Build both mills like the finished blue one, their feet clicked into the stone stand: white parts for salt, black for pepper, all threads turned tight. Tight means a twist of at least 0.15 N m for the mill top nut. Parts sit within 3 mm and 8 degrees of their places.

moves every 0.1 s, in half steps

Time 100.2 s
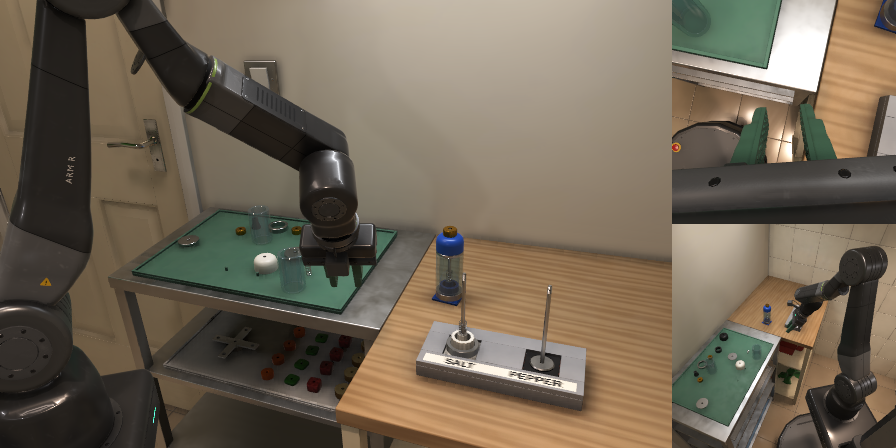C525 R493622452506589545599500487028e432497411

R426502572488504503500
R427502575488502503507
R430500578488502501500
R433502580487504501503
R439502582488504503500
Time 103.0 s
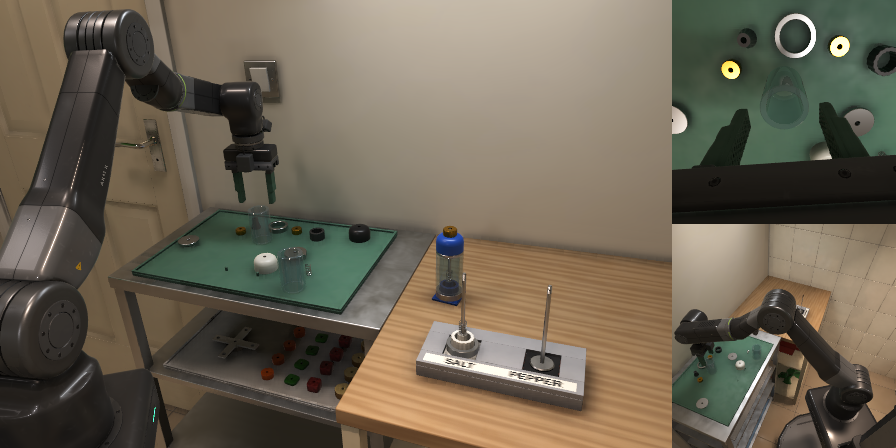C525 R445624548500600500597500476062e411524472

hold
hold
hold
R498508499
R497520497
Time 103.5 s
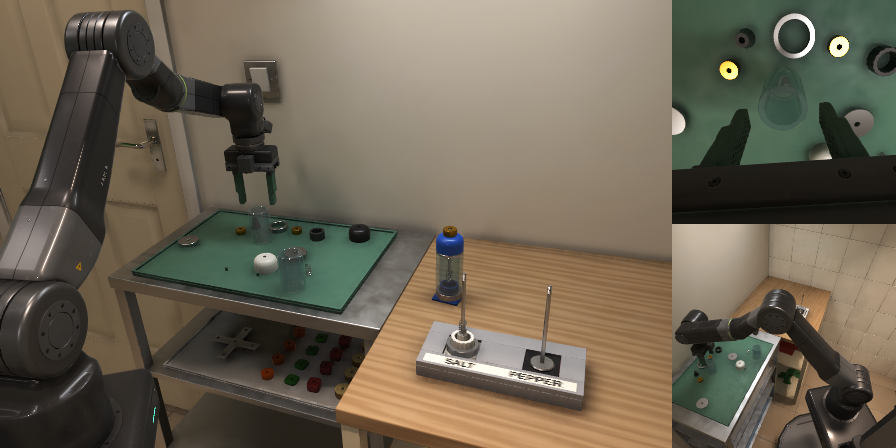C525 R446625548500600500597500476062e411525472

R497536497
R497544497
R497538497
R499524497
R499510497
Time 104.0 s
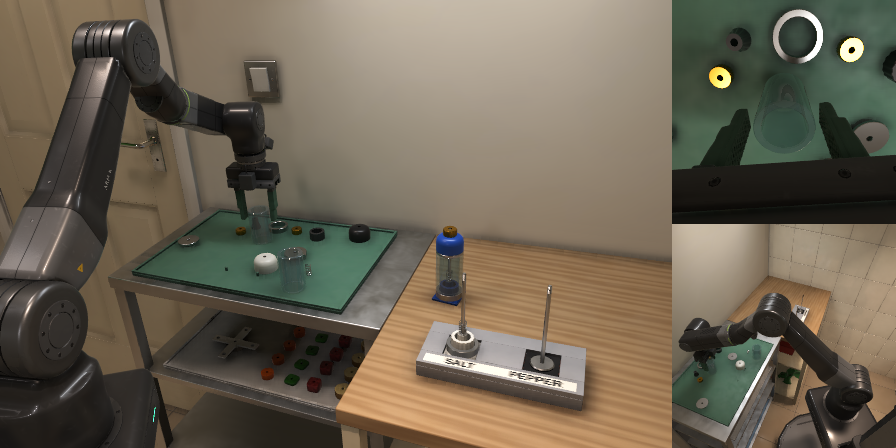C525 R445635548500600500597500476062e412528475

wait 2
R499498497500500500460
R499498497500500500460
R501498498500500500460
hold
R499498497500500500460
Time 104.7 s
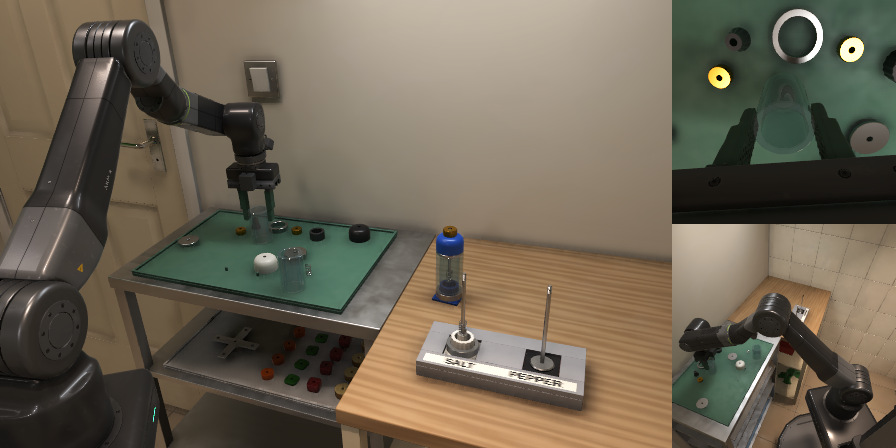C525 R445635548500600500597500476048e412528475

R499498497500500500490
R499498497500500500490
R498498499500500500490
hold
hold
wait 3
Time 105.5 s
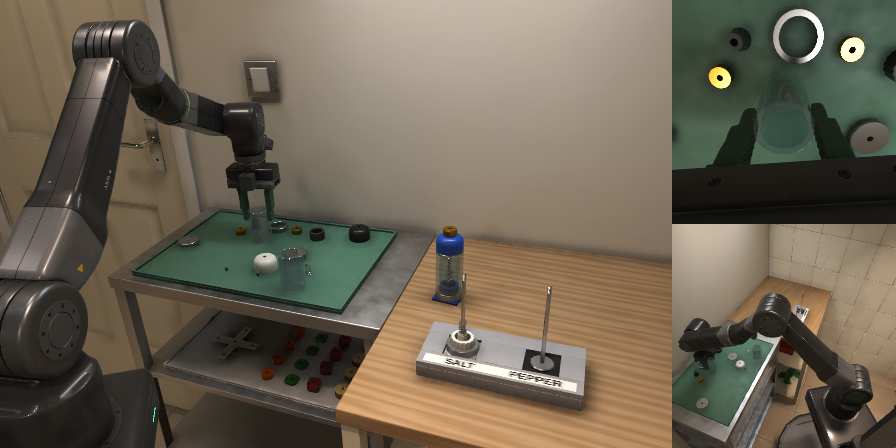C525 R445635548500600500597500476048e412528475

R503486493
R512474483500504500500
R528462462500510500500
R543456443500516500500
R556454429500522500500
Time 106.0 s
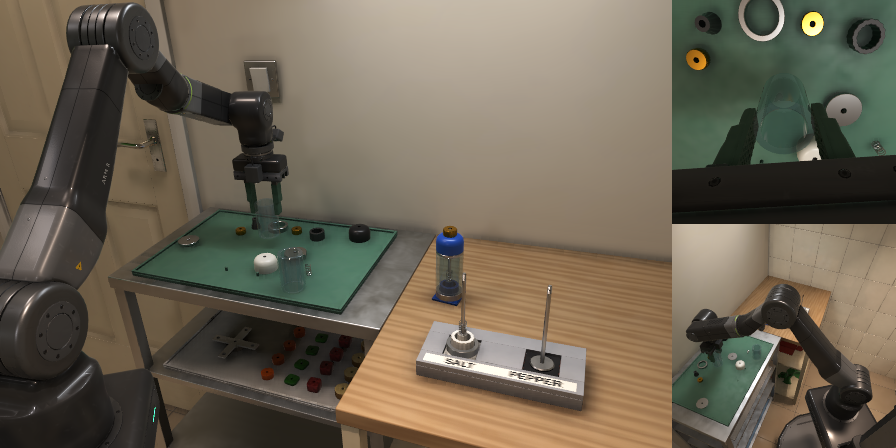C525 R452626539500600500594500467048e414522469

R562460420500524500500
R563466419500524500500
R563468419500524500500
R564470417498524499500
R564470417498524499500
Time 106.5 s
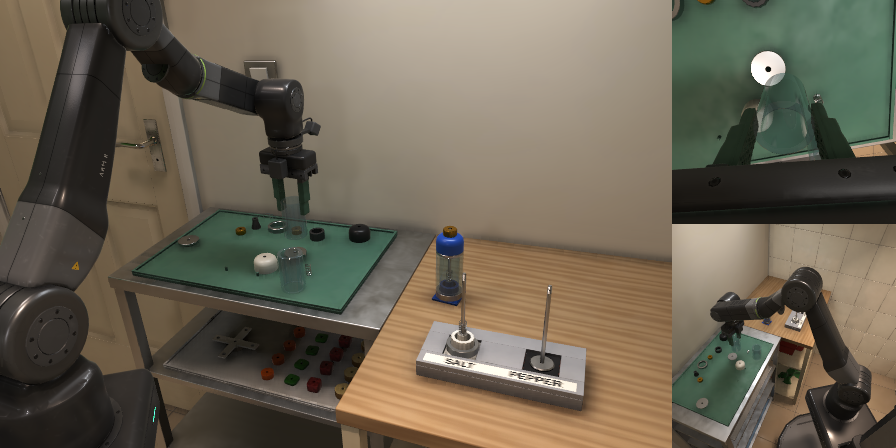C525 R470618516500600500584500446048e421512455

R564470417500524500500
R564470417500524500500
R564470417498524499500
R563470419498524499500
R563470419500524500500
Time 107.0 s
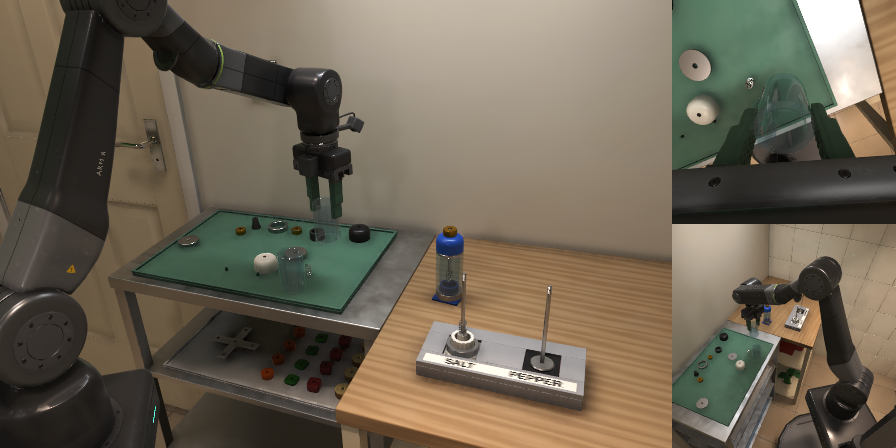C525 R488610494500600500569500428048e428506441

R563470419500524500500
R564470417498524499500
R564470417499524497500
R563468419501524498500
R563470419500524500500
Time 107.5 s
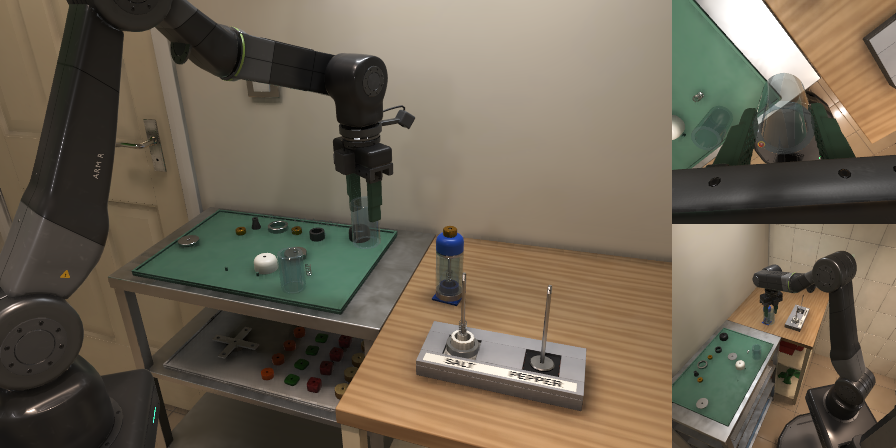C525 R506602472500600500551500414048e433503430

R564470417500524500500
R564470417498524499500
R562470416498524499500
R563472419500524500500
R563472419500524500500
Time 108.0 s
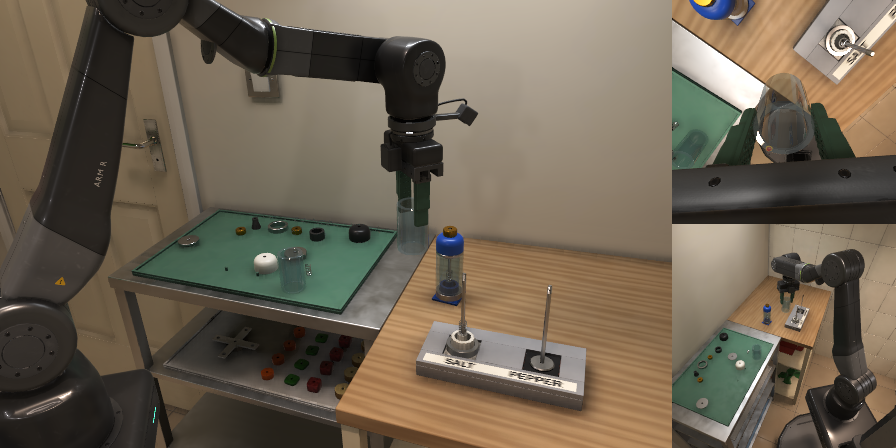C525 R523595451500600500532500405048e441504422

R563476419498524499500
R560482420499524497500
R554490428501522498500
R538502449500514500500
R521512472500508500500
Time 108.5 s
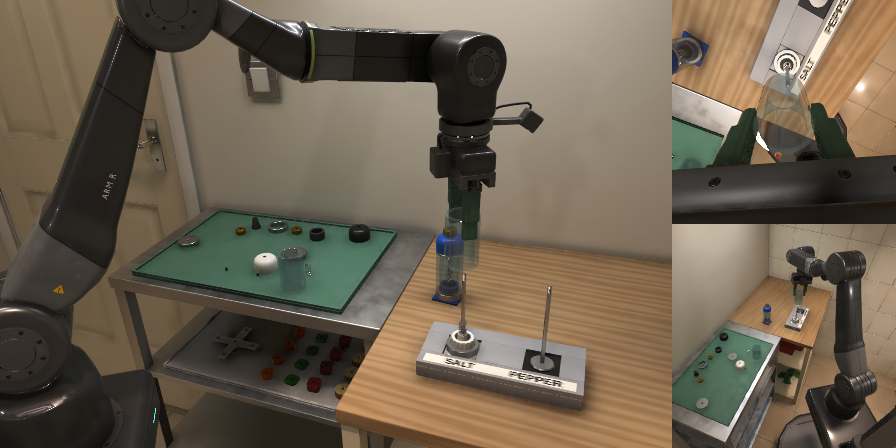C525 R539593431499600500512500401048e451508416

R507510490
hold
hold
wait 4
R496498500
hold
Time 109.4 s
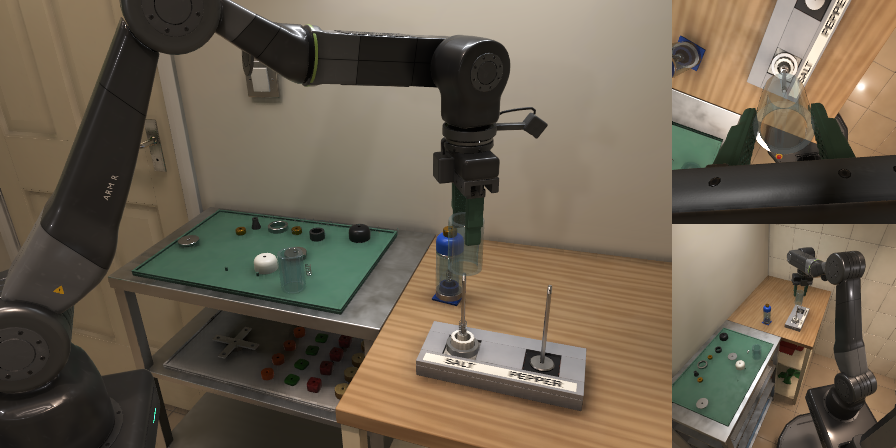C525 R539594431500600500511500401048e451508415

hold
hold
R498506499
R498520499
R498542499
R498560499
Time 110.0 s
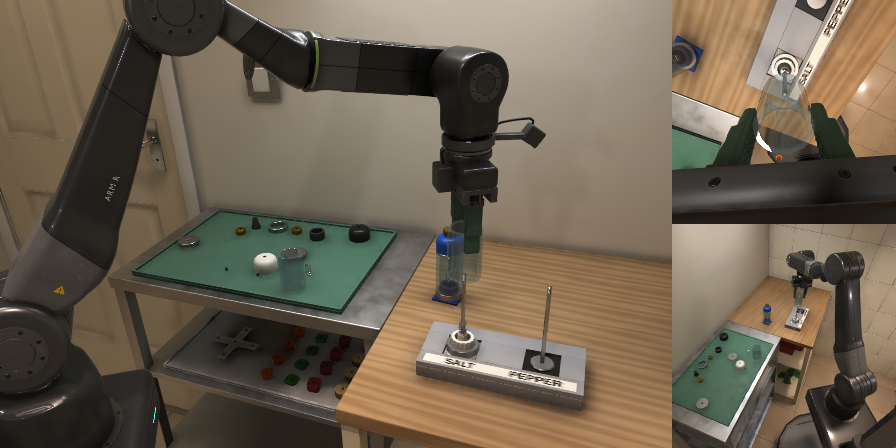C525 R539597431500600500511500401048e453509416

R501574498
R501582498
R498578499
R498566499
R496546498
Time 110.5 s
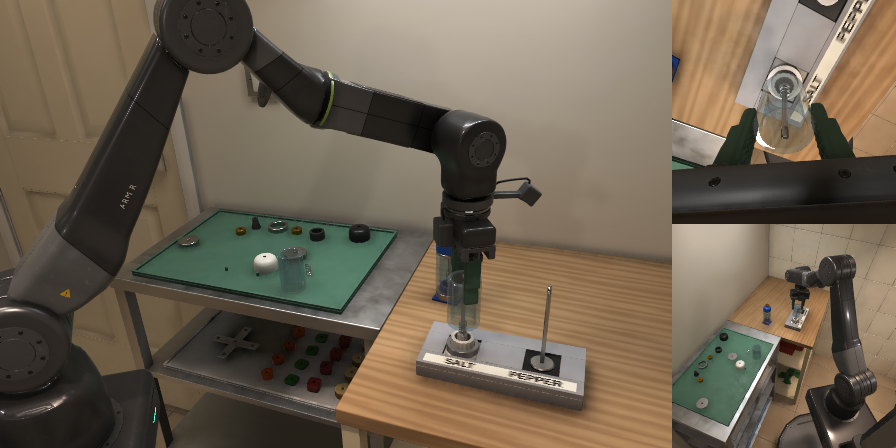C525 R539620431500600500511500401048e460515418

R496526498
R498510499
hold
hold
hold
R498502499
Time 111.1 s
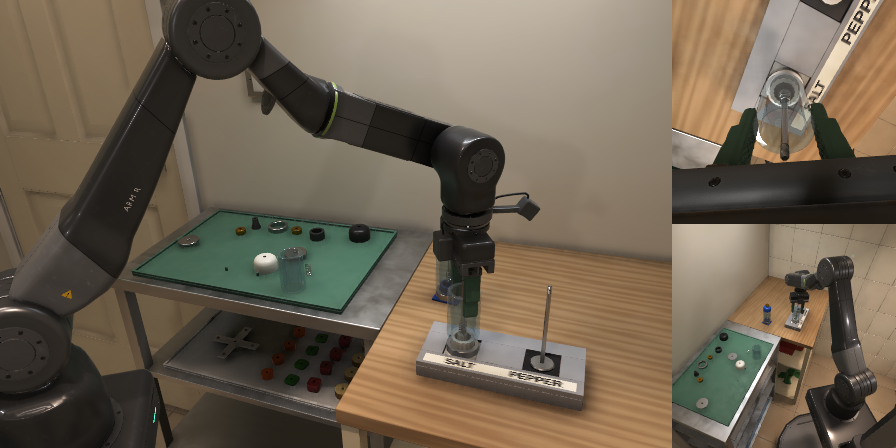C525 R539624431500600500511500401048e461516419

R498510499
R496516498
R496518498
hold
R498502499
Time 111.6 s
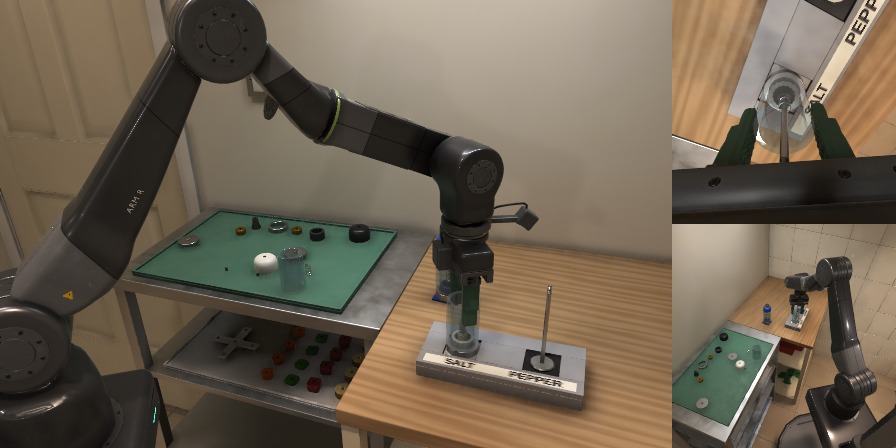C525 R539627431500600500511500401048e462517419

hold
hold
R498500499500500500516
hold
R498498499
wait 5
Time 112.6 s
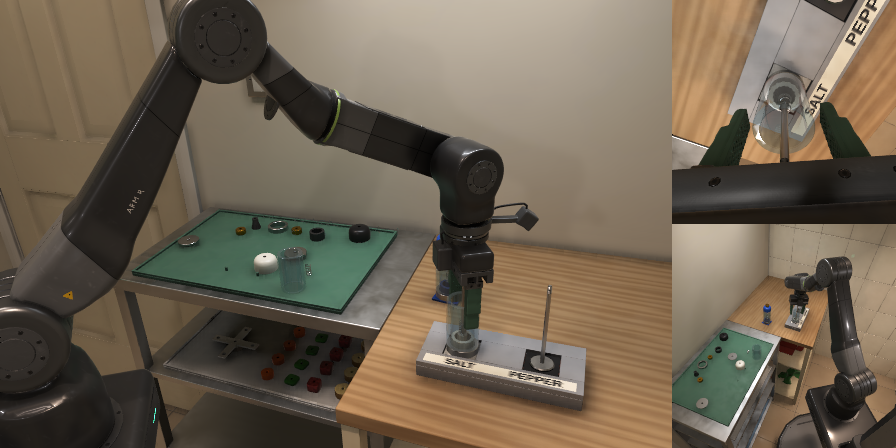C525 R539627431500600500511500401064e462518419

R498484499
R498466499
R496440500
R491420505
R470418522500502500500
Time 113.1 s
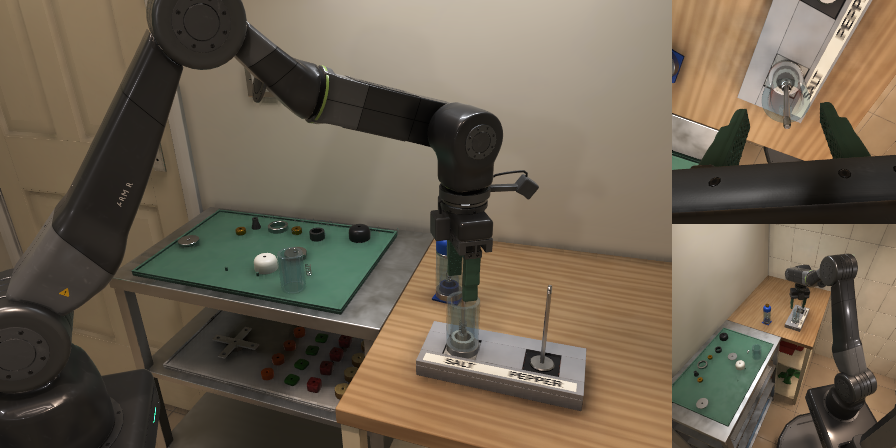C525 R538613432500600500510500401064e457513418

R448434542500504500500
R433460557500506500500
R423486564500506500500
R419498569500506500500
R419500569500506500500
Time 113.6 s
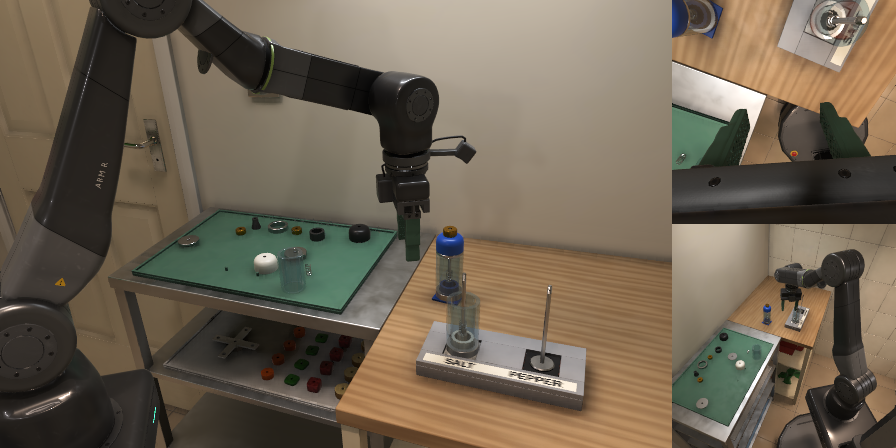C525 R518606449501600500505500400064e442504421

R420502567500504500500
R420504567499504502500
R420504567501506503500
R418506566502506501500
R418508566502506501500
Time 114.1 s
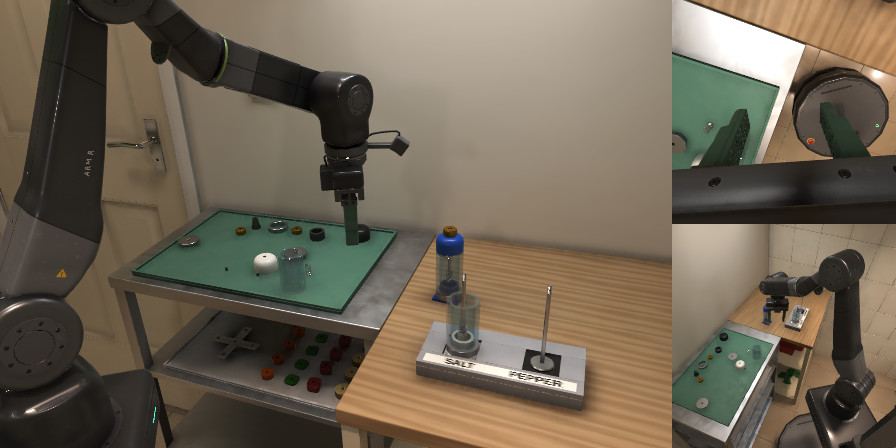C525 R496608468500600500500500400064e430500427

R420508567500506500500
R420510567500506500500
R420512567502506501500
R420514565502506501500
R420516565502506501500
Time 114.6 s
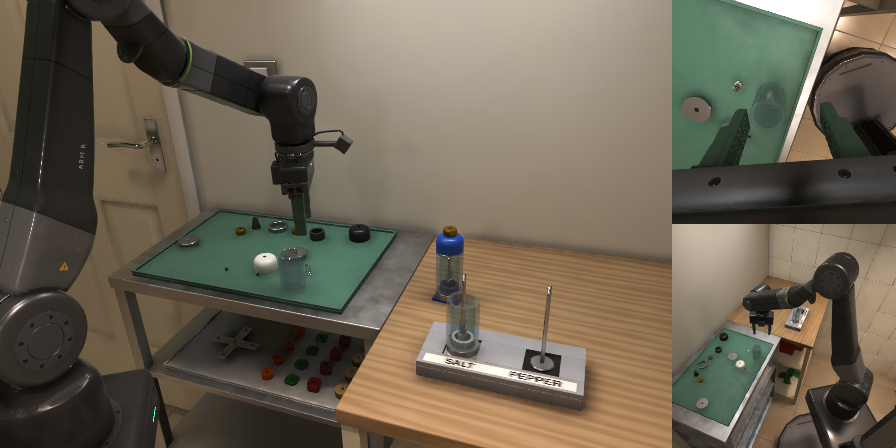C525 R474612487500600499494500400064e421500433

R420516565502504501500
R420518565500504500500
R420520565500506500500
R423520564502506501500
R423522564502506501500
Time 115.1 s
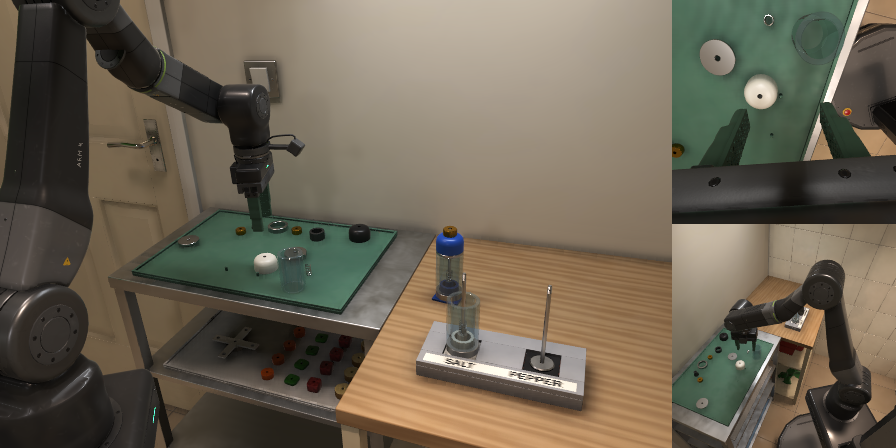C525 R452618506501600499489499401064e413502443

R423524564502506501500
R423524564502506501500
R423526564
R423528564502504501500
R423530564502506501500
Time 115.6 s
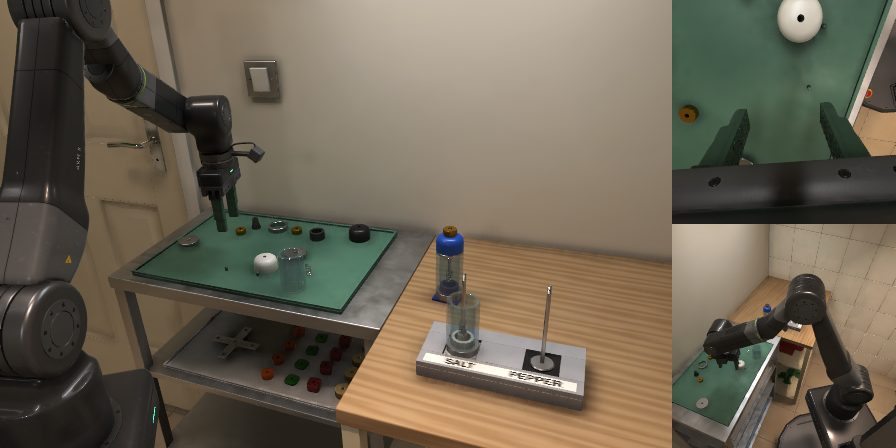C525 R431625524501600500483500401064e404508455

R424530562500506500500
R426532563499506502500
R426534563501506503500
R426534561502506501500
R430532558
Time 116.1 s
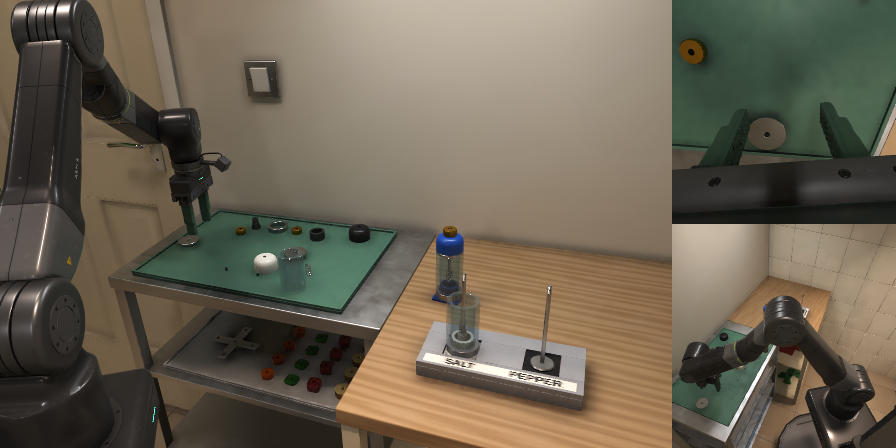C525 R410635542500600499478499402064e395519469

R437530553502504501500
R452522538
R470512522502502501500
R489504510
hold
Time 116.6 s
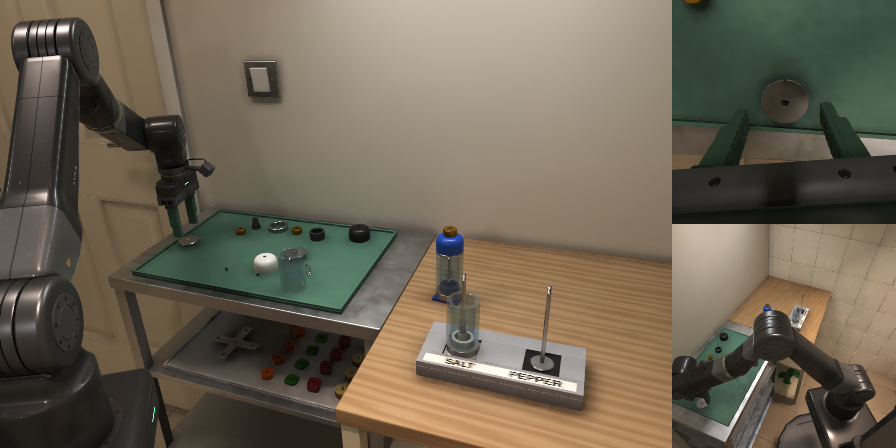C525 R401639550500600500476500403064e389526475

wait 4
R502498496
hold
hold
hold
R501506498
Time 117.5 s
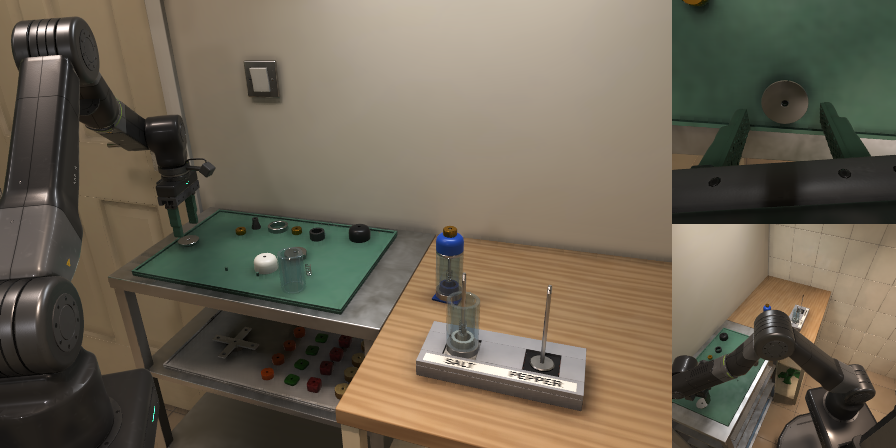C525 R401639550500600500476500403064e389526475

R501514498
R501524498
R499530497
R500528496
R502518496
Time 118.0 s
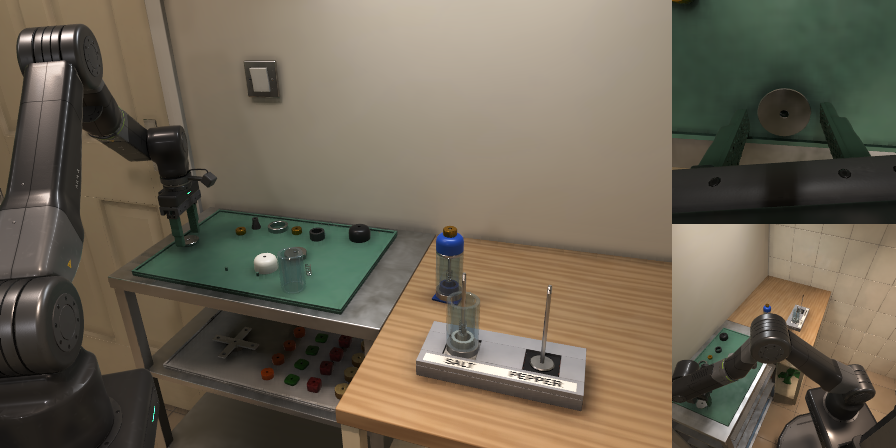C525 R401646549500600500476500403064e389529478

R501506498
hold
R500498500500500500460
R501498498500500500460
R501500498500500500460
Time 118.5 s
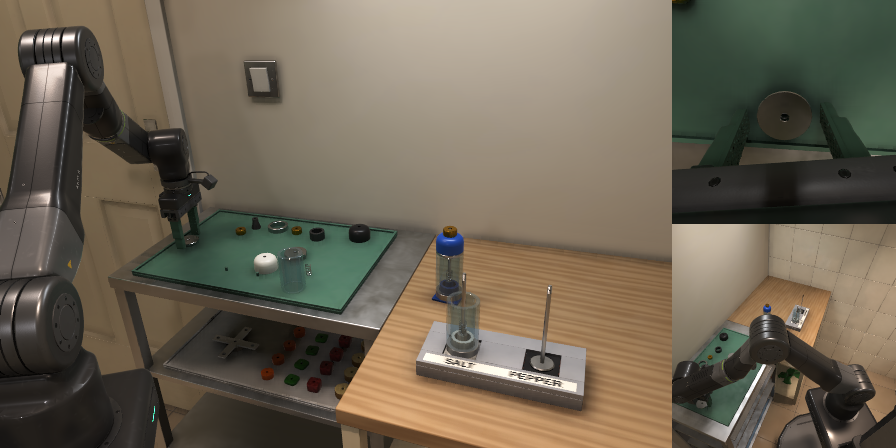C525 R401647549500600500476500403064e389529478

hold
R501498498500500500460
R501498498500500500490
R501498498500500500490
R501498498500500500490
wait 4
R504486495
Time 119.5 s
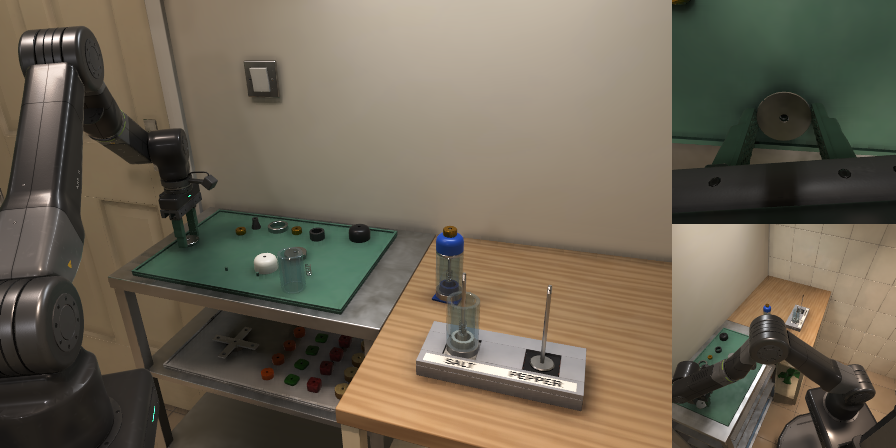C525 R401647549500600500476500403049e389530478

R512472488
R530456472500498500500
R551446455500496500500
R565446444500496500500
R570450437500494500500
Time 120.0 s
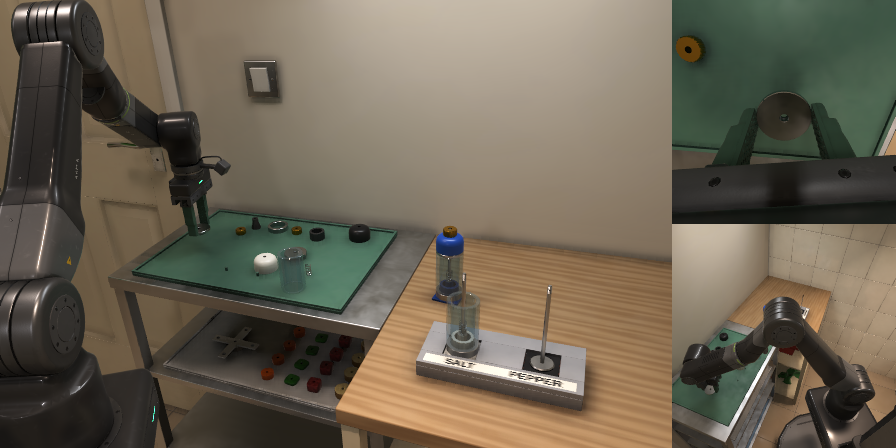C525 R413634539500600500479500402049e394519469

R573454436500494500500
R575456435498496499500
R575458435498496499500
R575458435500494500500
R576460433500494500500
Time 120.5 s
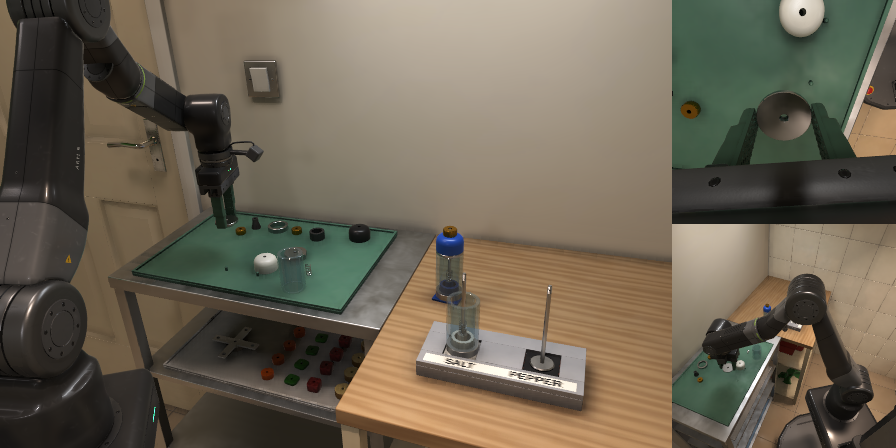C525 R434623521499600500484500401049e404508455

R574462432498494499500
R574464432498494499500
R576466433500494500500
R579468432500496500500
R579468432499496497500
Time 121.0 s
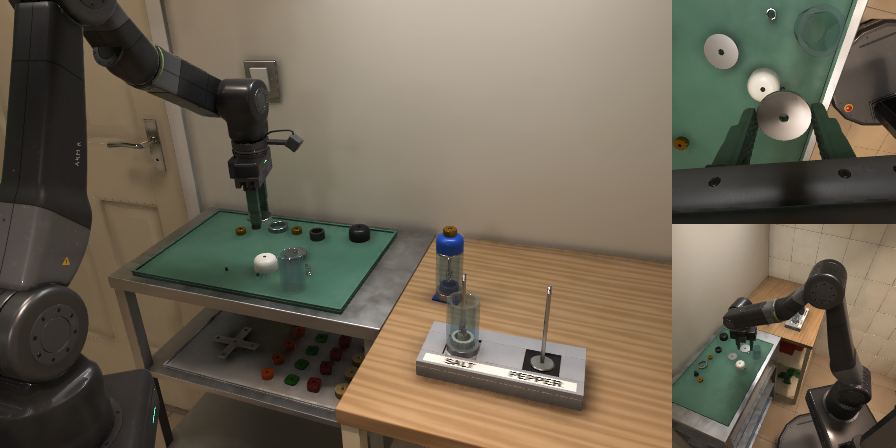C525 R455614503499600500489500401049e412502442

R577470431499494497500
R577472431500494500500
R578474430500494500500
R579476430498494499500
R579478430498494499500
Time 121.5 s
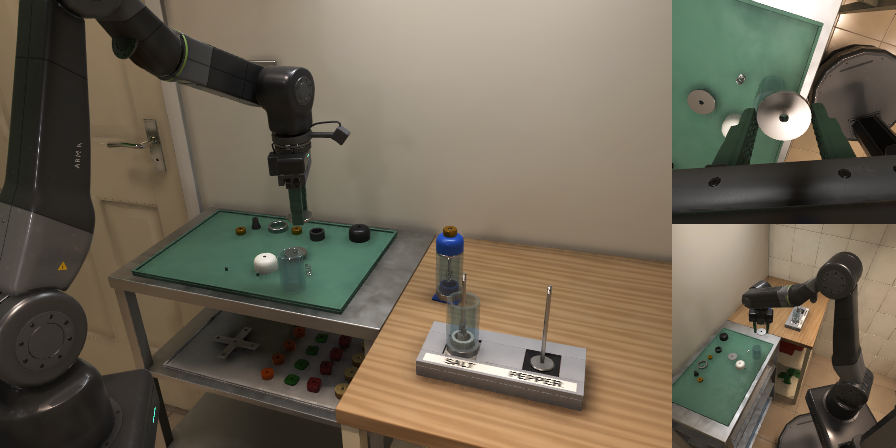C525 R475607486500600500494500400049e419499432

R579480430500494500500
R578482430501494498500
R578484430499494497500
R578486430498494499500
R580488429500496500500
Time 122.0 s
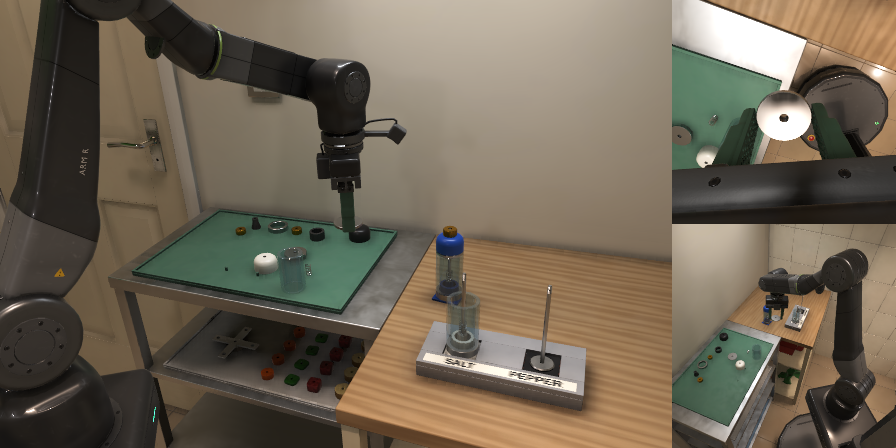C525 R497603467500600500500500400049e428499425

R580490429500496500500
R579492430501494498500
R578494430499494497500
R578494428498494499500
R578498430500494500500
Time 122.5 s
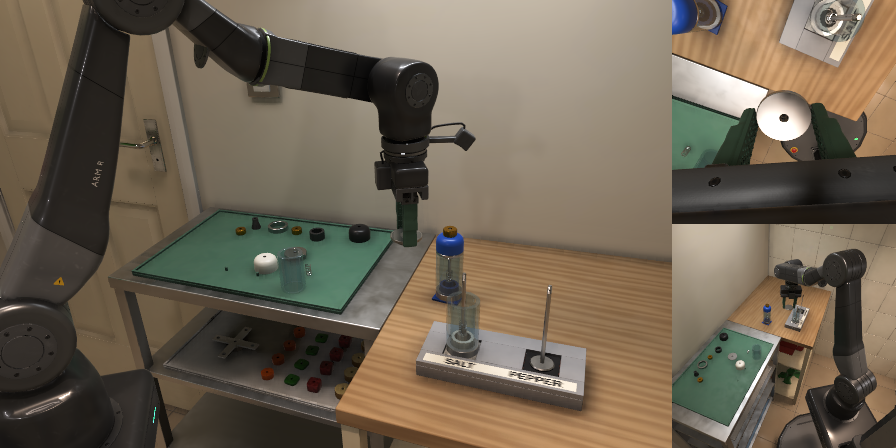C525 R522602446499600500506500400049e441503421

R578500430500494500500
R573506434499494497500
R566514442499496497500
R545518459
R523518478500498500500
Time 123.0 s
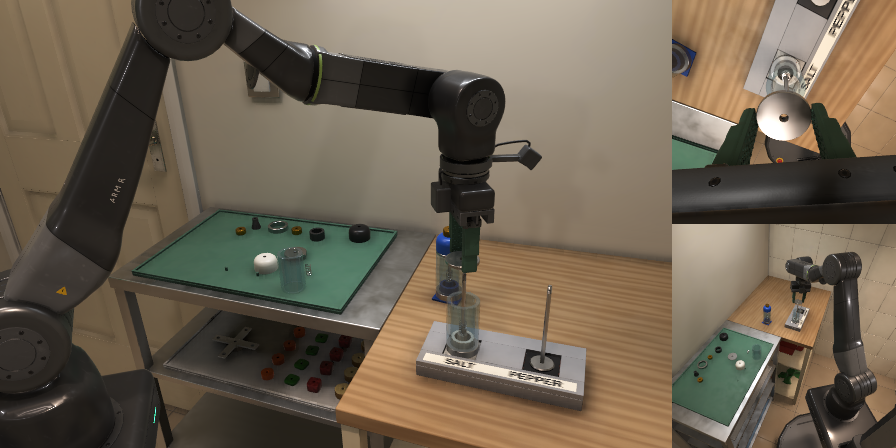C525 R539605431500600500510500401049e454510417

R506510492
hold
hold
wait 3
R496498500
hold
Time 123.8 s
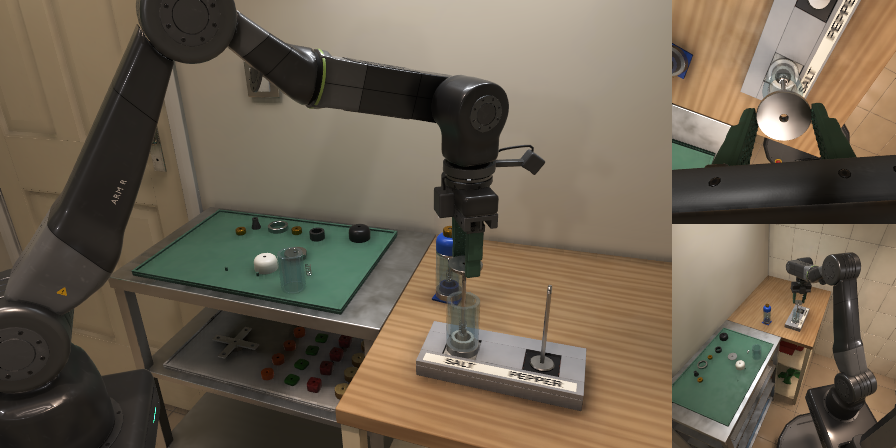C525 R539606431500600500511500401049e455511417

hold
hold
R498508499
R498518499
R498514499
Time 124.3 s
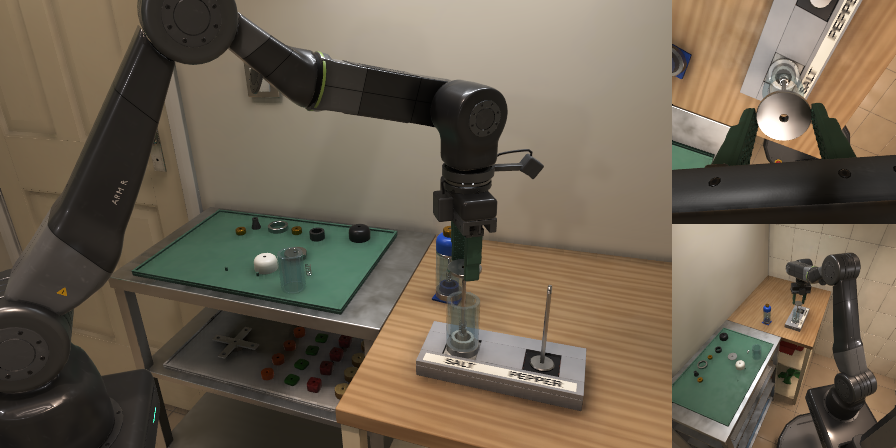C525 R539609431500600500511500401049e456512417

hold
hold
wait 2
R498504499
R498512499
R498522499
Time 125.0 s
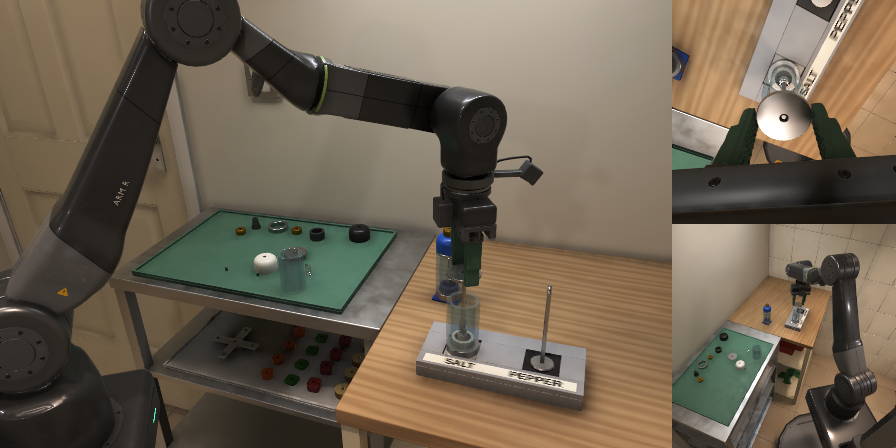C525 R539611431500600500511500401049e456512417

R498532499
R496538498
R498538499
R498526499
R498514499
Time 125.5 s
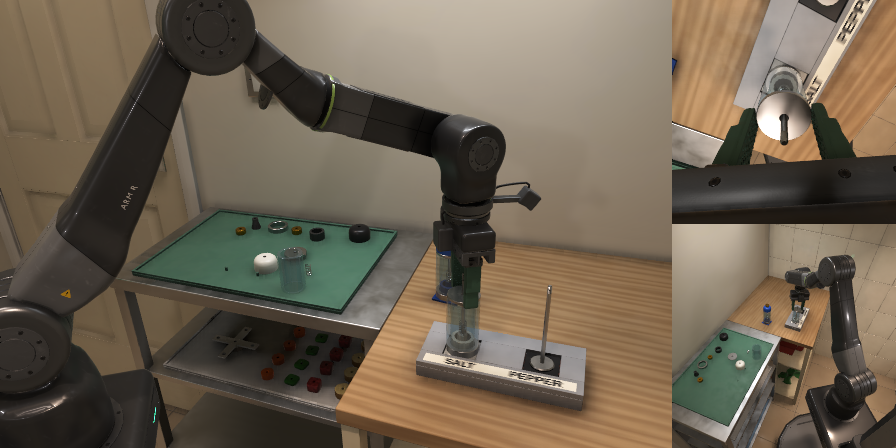C525 R539620431500600500511500401049e460515418

R498506499
hold
hold
R498500499500500500515
hold
hold
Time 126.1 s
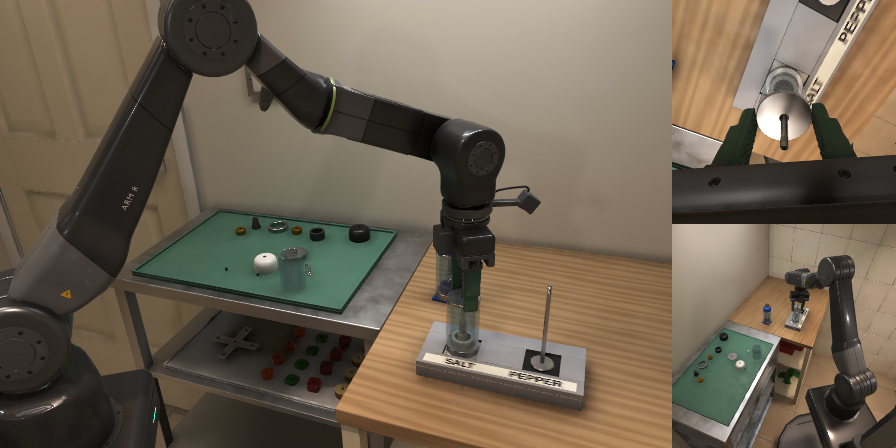C525 R539621431500600500511500401059e460515419

hold
hold
hold
R496484500
R490468507
R475448522500496500500
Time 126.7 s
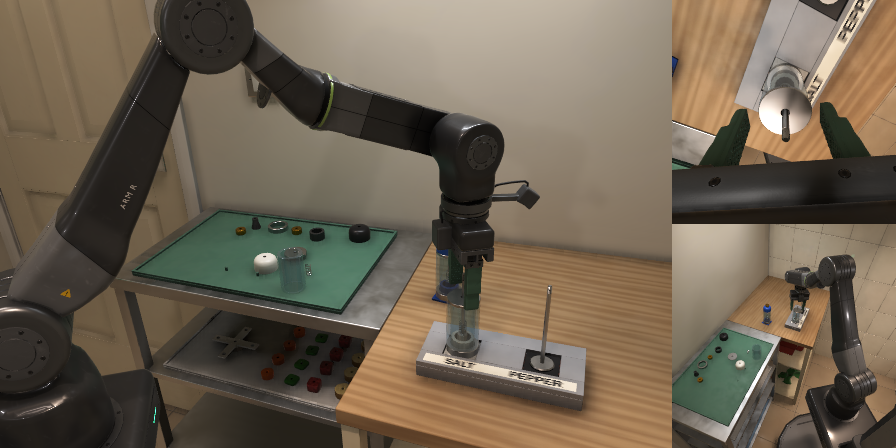C525 R539619431500600500511500401064e459514418

R457436538500492500500
R442434551500490500500
R435440556500490500500
R433446562500488500500
R429450565500488500500
